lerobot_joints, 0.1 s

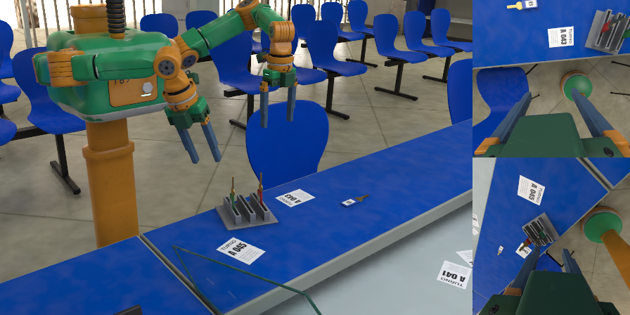R joints 102 12 -93 67 -70 76 -71, 431 24 976, 5 34 -94, -82 -53 -23, 44. L joints -29 123 28 98 118 -81 22, 347 306 982, 0 0 -100, 0 -100 0, 80. Torso joints 771. Camera 1226 -488 1385, -73 55 -40, 60 80 1
{"right_j1.pos": 101.7, "right_j2.pos": 12.3, "right_j3.pos": -92.8, "right_j4.pos": 67.1, "right_j5.pos": -70.2, "right_j6.pos": 76.2, "right_j7.pos": -70.6, "right_grip.pos": 55, "left_j1.pos": -28.9, "left_j2.pos": 123.0, "left_j3.pos": 27.6, "left_j4.pos": 97.6, "left_j5.pos": 117.7, "left_j6.pos": -81.2, "left_j7.pos": 21.6, "left_grip.pos": 100, "t1.pos": 771.5}

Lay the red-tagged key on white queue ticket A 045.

{"right_j1.pos": 97.6, "right_j2.pos": 11.4, "right_j3.pos": -93.1, "right_j4.pos": 65.6, "right_j5.pos": -71.1, "right_j6.pos": 65.5, "right_j7.pos": -50.8, "right_grip.pos": 55, "left_j1.pos": -28.9, "left_j2.pos": 123.0, "left_j3.pos": 27.6, "left_j4.pos": 97.6, "left_j5.pos": 117.7, "left_j6.pos": -81.3, "left_j7.pos": 21.5, "left_grip.pos": 100, "t1.pos": 771.5}
